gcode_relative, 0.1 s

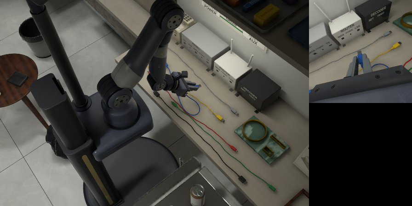R 414 -44 100, 76 -15 -63, -20 -98 0, 15. Camera -165 -816 1418, 24 51 -83, 84 -54 -9

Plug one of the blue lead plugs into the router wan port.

G91 G1 X16.6 Y9.8 Z-1.5 A0.1 B0.2 C3.8 S0.0
